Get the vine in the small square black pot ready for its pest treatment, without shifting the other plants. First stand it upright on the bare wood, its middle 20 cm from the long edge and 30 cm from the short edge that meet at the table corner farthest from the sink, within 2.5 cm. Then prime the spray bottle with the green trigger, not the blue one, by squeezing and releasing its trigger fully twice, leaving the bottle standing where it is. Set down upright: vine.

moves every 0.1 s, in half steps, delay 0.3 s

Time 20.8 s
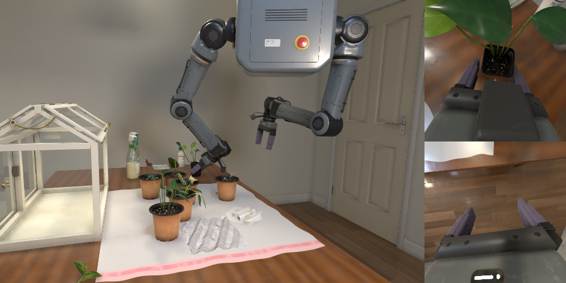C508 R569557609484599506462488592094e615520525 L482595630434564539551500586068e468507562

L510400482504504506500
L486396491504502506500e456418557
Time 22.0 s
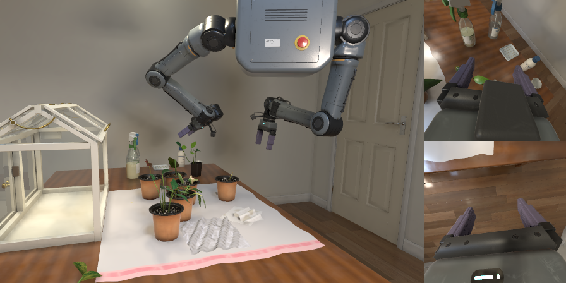C508 R568557609484599506462488592094e615520525 L460545627422556529533498594088e441472574

L411514493500454513500e508550463
L412524487497452514500e520558467
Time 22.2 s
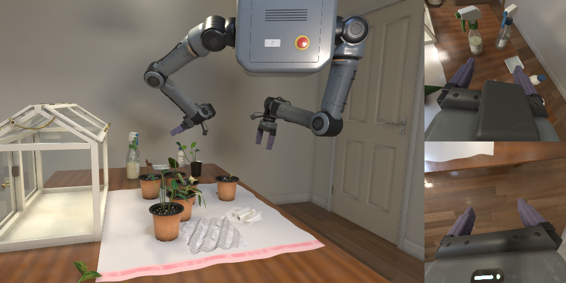C508 R568557609484599506462488592094e615521525 L446543627416553512513498599088e439474570

L413530483497450514500e534558482
L412538481496448513500e547554505
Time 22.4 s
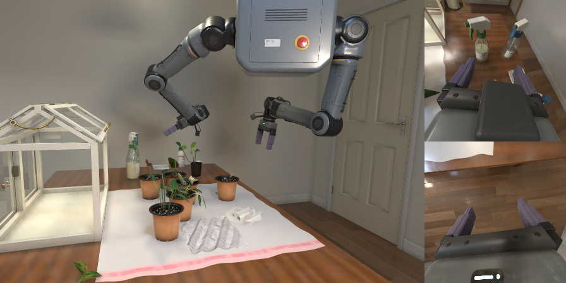C508 R569557609484599506462488592094e615520525 L435545627413549497495499600088e440479566

L417544476494452513500e557548524
L431540474494460513500e560538529
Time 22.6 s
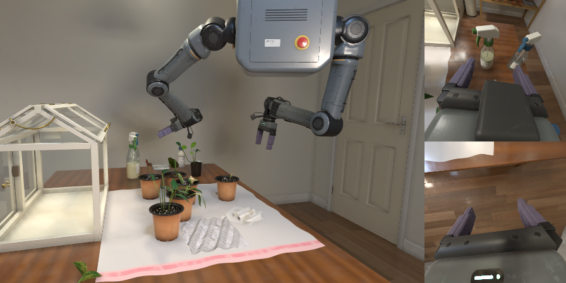C508 R569557609484599506462488592094e615520525 L425548625413544478476499597088e444485564

L446532478495470509500
L467522487499484504500
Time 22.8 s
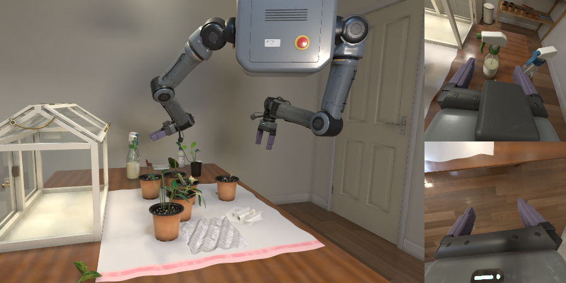C508 R568557609484599506462488592094e615520525 L418551623416540464461500592088e447488565

L483512494501494503500
L494506500
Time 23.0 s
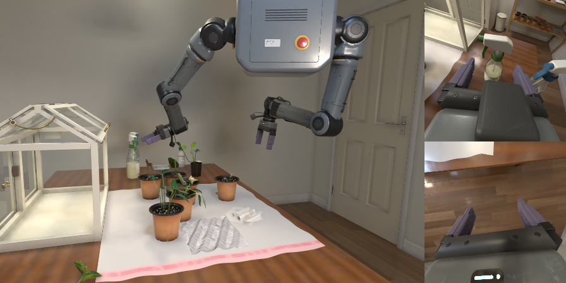C508 R569557609484599506462488592094e615520525 L409556619422535449446501584088e456494570

L499502502500502500500
hold
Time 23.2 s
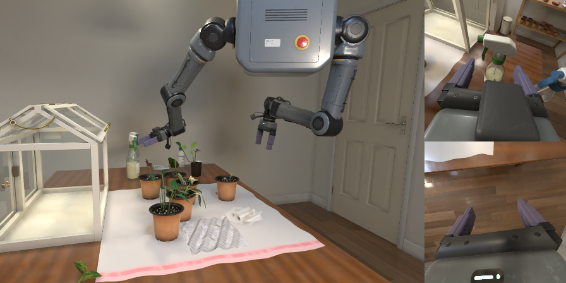C508 R569557609484599506462488592094e615520525 L407558617423534446443500582088e458495571

hold
L495502496
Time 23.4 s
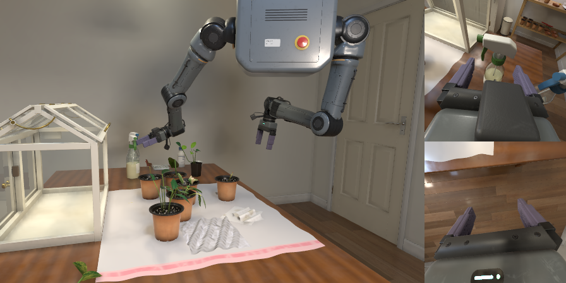C508 R569557609484599506462488592094e615520525 L407558618423534447443500582088e458495571

L485506489
L472510478
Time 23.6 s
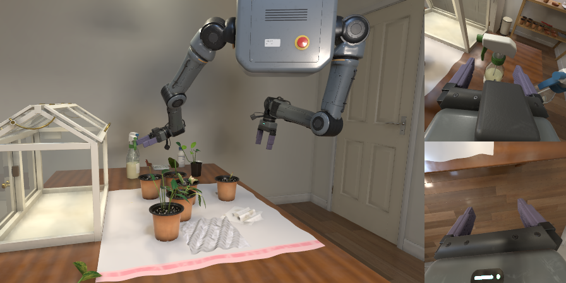C508 R569557609484599506462488592094e615520525 L407558618422534447444500583088e458495571

L461514472
L459516471
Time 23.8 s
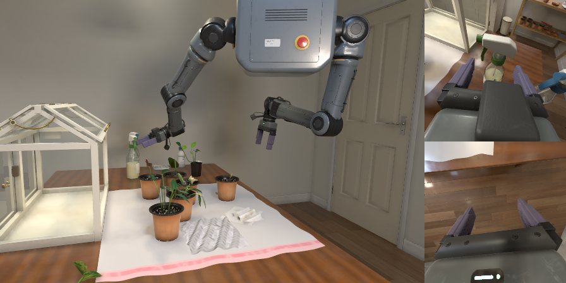C508 R569557609484599506462488592094e615520525 L406558617422534447444500583088e458495571

L462516475
L475512481
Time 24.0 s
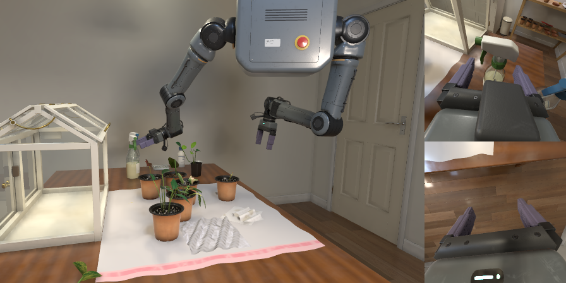C508 R569557609484599506462488592094e615520525 L402560614422534447444500583088e457495569

L486506491
L493502496
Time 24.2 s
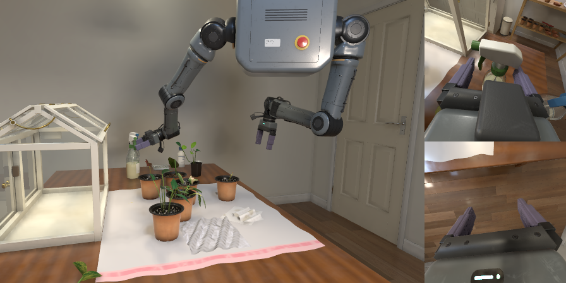C508 R569557609484599506462488592094e615520525 L397562610422534447443500582088e456496567

hold
L500500500
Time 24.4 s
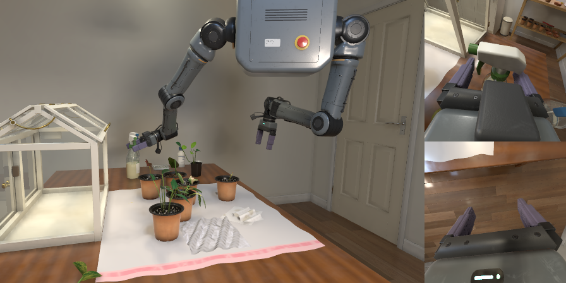C508 R569557609484599506462488592094e615520525 L395563609422534447444500583088e456496566

hold
L502500501500500500460
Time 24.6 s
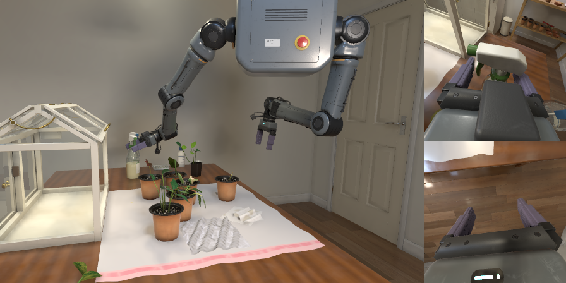C508 R569557609484599506462488592094e615520525 L395563609422534447444500583088e456496566

L500500500500500500460
L500500500500500500460
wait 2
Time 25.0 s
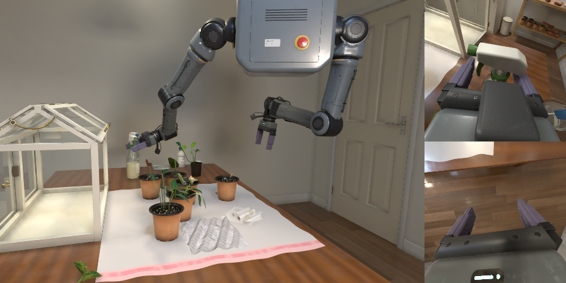C508 R569557609484599506462488592094e615520525 L395563609422534447444500583088e456496566

L500500500500500500470
hold
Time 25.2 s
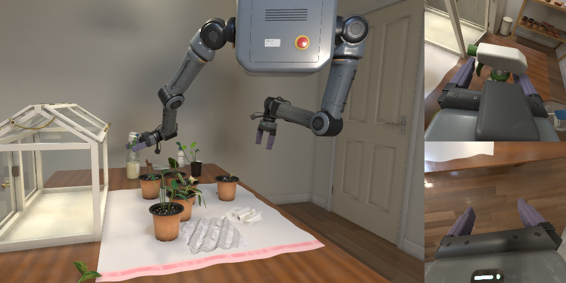C508 R569557609484599506462488592094e615520525 L395563609422534447444500583080e456496566

hold
hold
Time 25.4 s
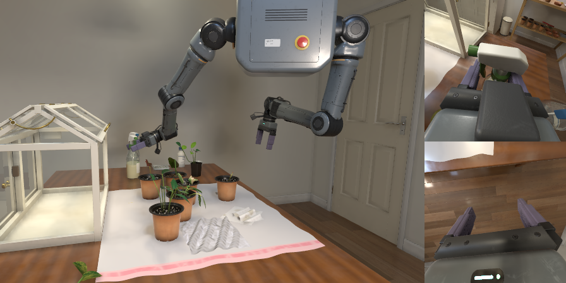C508 R569557609484599506462488592094e615520525 L395563609422534447444500583056e456496566

hold
hold
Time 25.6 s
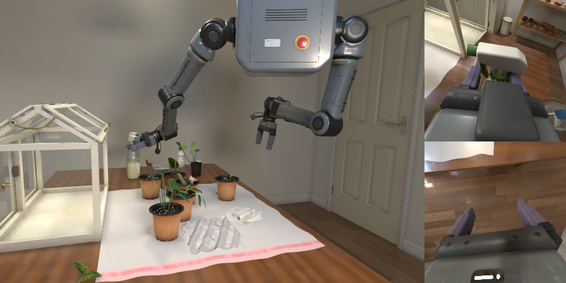C508 R569557609484599506462488592094e615520525 L395563609422534447444500583056e456496566

hold
L499500502500500500519
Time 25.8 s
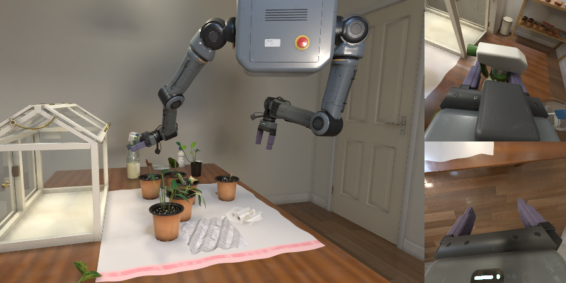C508 R569557609484599506462488592094e615520525 L395563609422534447444500583056e456496566

hold
hold
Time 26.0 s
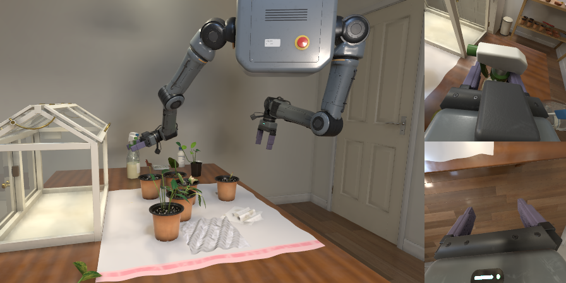C508 R569557609484599506462488592094e615520525 L395563609422534447444500583056e456496566

hold
hold
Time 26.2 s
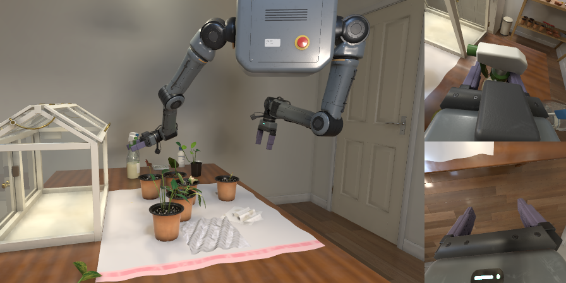C508 R569557609484599506462488592094e615520525 L395563609423534447444500583056e456496566

hold
hold
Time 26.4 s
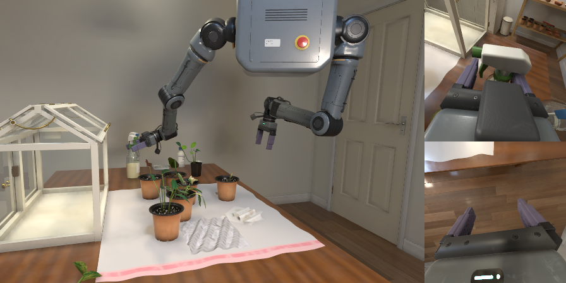C508 R569557609484599506462488592094e615520525 L395563609422534447444500583075e456496566

hold
L500500500500500500469
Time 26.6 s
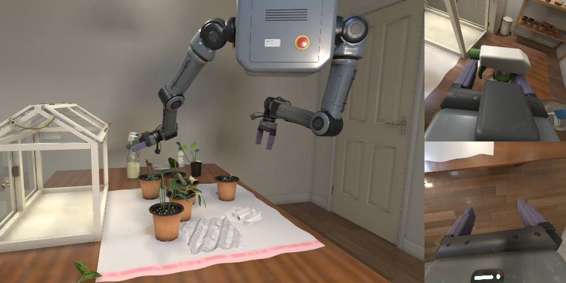C508 R569557609484599506462488592094e615520525 L395563609422534447444500583075e456496567

hold
hold
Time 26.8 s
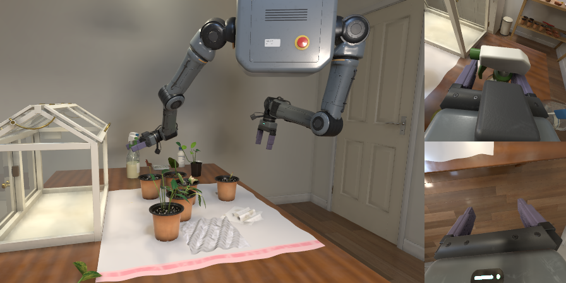C508 R569557609484599506462488592094e615520525 L395563609422534447444500583075e456496566

hold
hold
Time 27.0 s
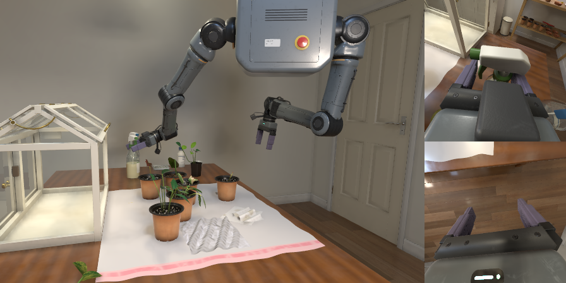C508 R569557609484599506462488592094e615520525 L395563609422534447444500583075e456496566

hold
hold
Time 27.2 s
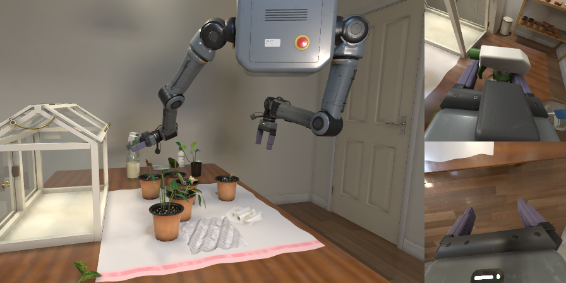C508 R569557609484599506462488592094e615520525 L395563609422534447444500583064e456496566

hold
hold
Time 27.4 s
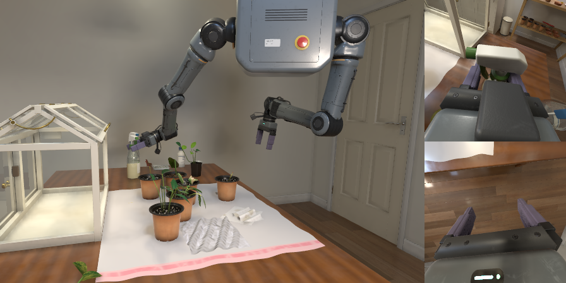C508 R569557609484599506462488592094e615520525 L395563609422534447444500583056e456496566

hold
L500500500500500500530
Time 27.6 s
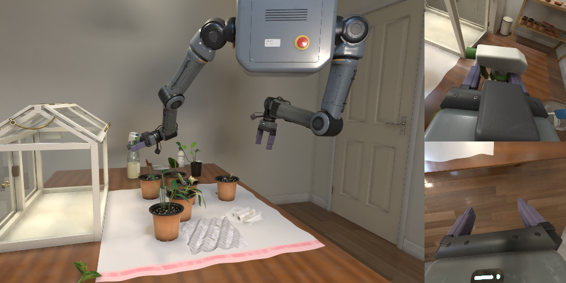C508 R569557609484599506462488592094e615520525 L395563609422534447444500583056e456496566

hold
hold
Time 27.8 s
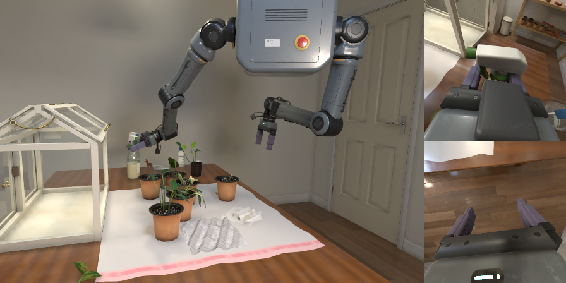C508 R569557609484599506462488592094e615520525 L395563609422534447444500583056e456496566

hold
hold
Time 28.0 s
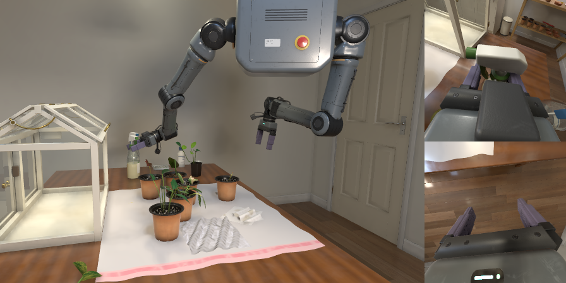C508 R569557609484599506462488592094e615520525 L395563609422534447444500583056e456496566

hold
hold
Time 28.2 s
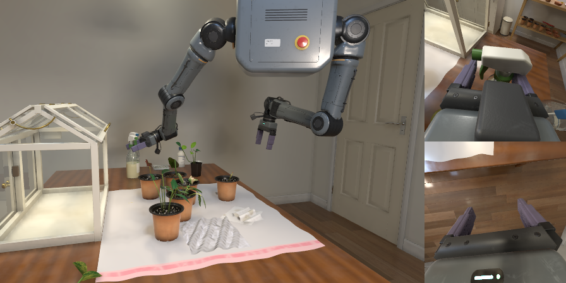C508 R569557609484599506462488592094e615520525 L395563609422534447444500583085e456496566

hold
L507496504
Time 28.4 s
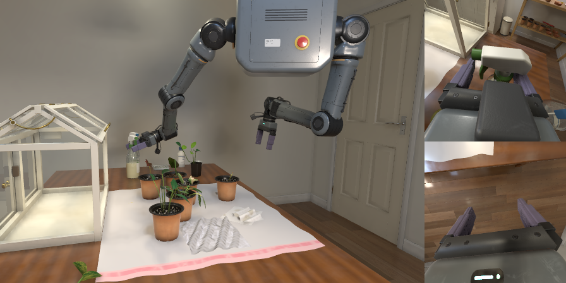C508 R569557609484599506462488592094e615520525 L395563609422534447444500583086e456496566

L517492512
L533484522
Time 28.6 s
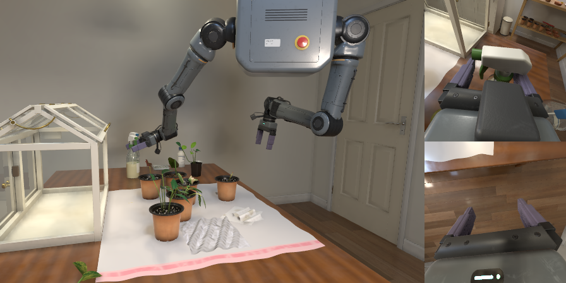C508 R569557609484599506462488592094e615520525 L395563609422534447444500583086e456496566

L546478532
L552474539
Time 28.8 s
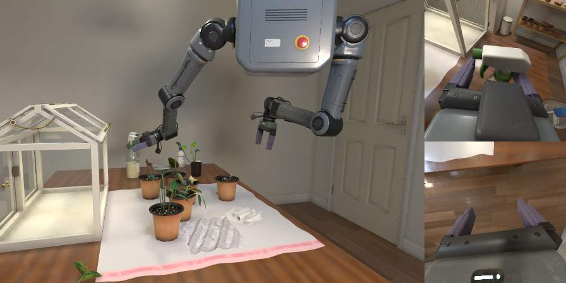C508 R569557609484599506462488592094e615520525 L397562610422534447444500583086e456496567

L558472541
L557472538
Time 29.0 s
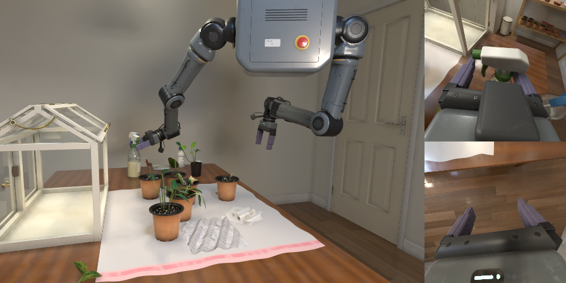C508 R569557609484599506462488592094e615520525 L402560613422534447444500583086e457495568

L550476534
L534484524e505496510
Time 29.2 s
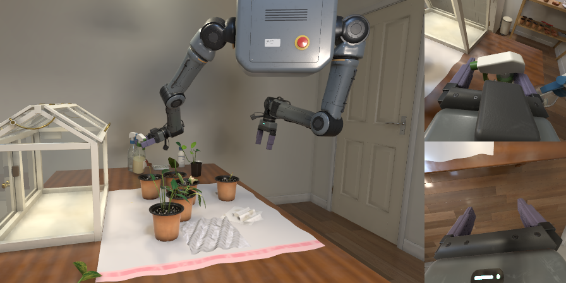C508 R569557609484599506462488592094e615520525 L407558617422534447444500583086e457495570

L522490516e498500499
L509494505
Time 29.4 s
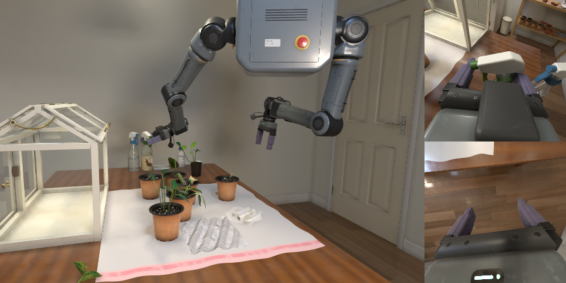C508 R569557609484599506462488592094e615520525 L413555621422534447444501583086e458494572

hold
hold
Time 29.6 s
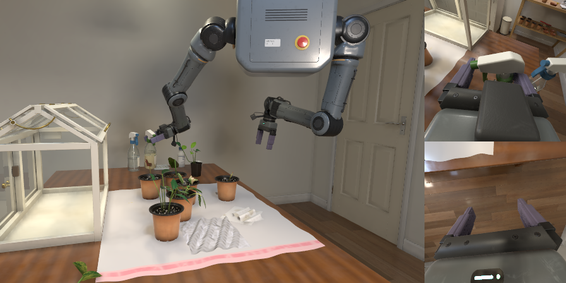C508 R569557609484599506462488592094e615520525 L416554624422534447444501583086e459493574

hold
hold
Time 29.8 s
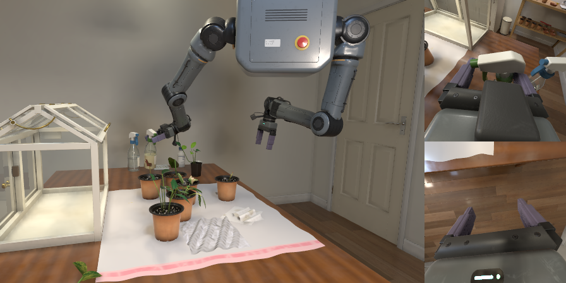C508 R569557609484599506462488592094e615520525 L417553624423534447444501583086e458493574

hold
hold
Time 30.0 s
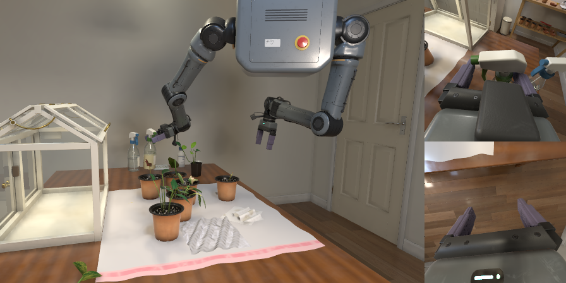C508 R569557609484599506462488592094e615520525 L417553624423534447444501583086e458493574

hold
hold
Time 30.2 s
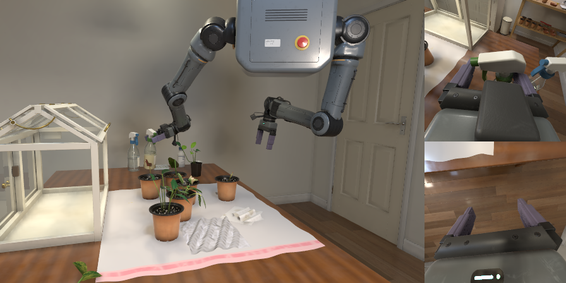C508 R569557609484599506462488592094e615520525 L417553624423534447444501583086e458493574

hold
hold
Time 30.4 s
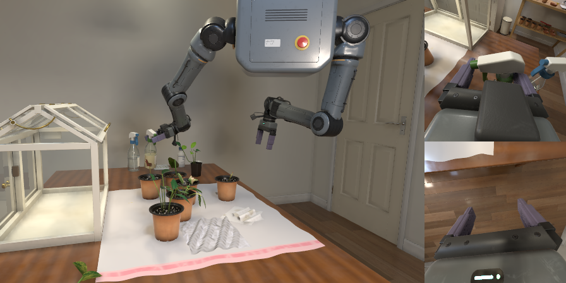C508 R569557609484599506462488592094e615520525 L417553624423534447444501583086e458493574

hold
hold
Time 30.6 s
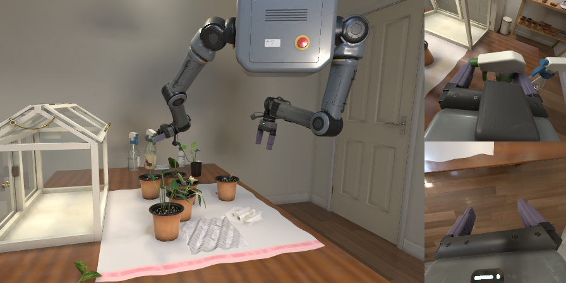C508 R569557609484599506462488592094e615520525 L417553624423534447444501583086e458493574

hold
hold
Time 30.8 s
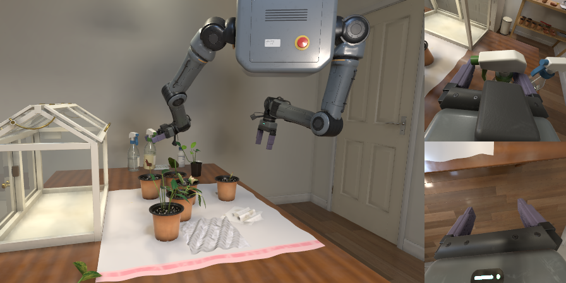C508 R569557609484599506462488592094e615520525 L417553624423534447444501583086e458493574

hold
hold
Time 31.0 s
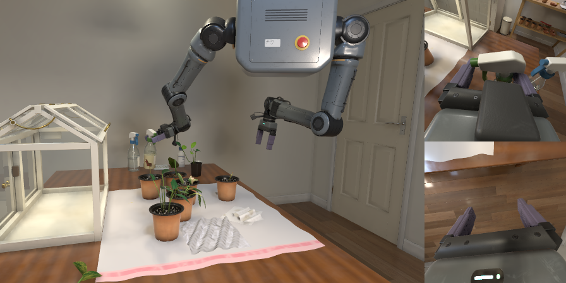C508 R569557609484599506462488592094e615520525 L417553624423534447444501583086e458493574

hold
hold
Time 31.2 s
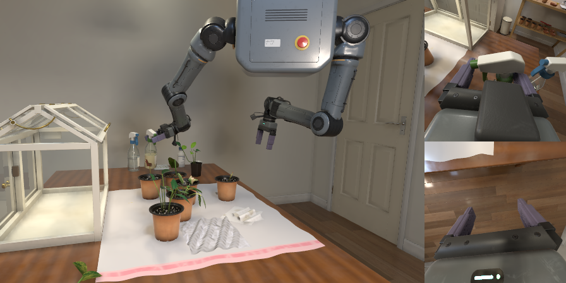C508 R569557609484599506462488592094e615520525 L417553624423534447444501583086e458493574

hold
hold
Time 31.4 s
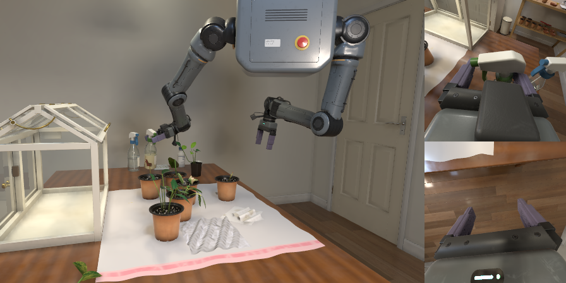C508 R569557609484599506462488592094e615520525 L417553624423534447444501583086e458493574

hold
hold
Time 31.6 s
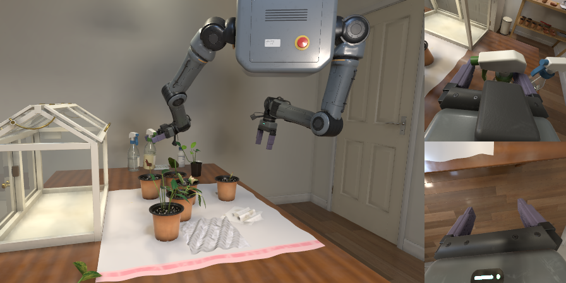C508 R569557609484599506462488592094e615520525 L417553624423534447444501583086e458493574

hold
hold
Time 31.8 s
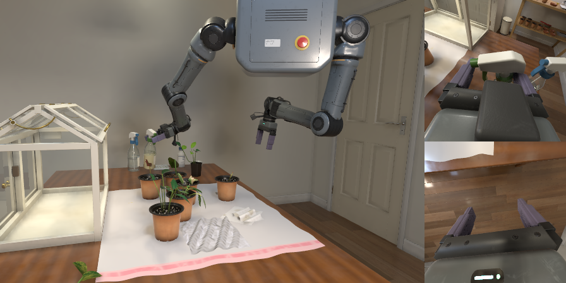C508 R569557609484599506462488592094e615520525 L417553624423534447444501583086e458493574

hold
hold
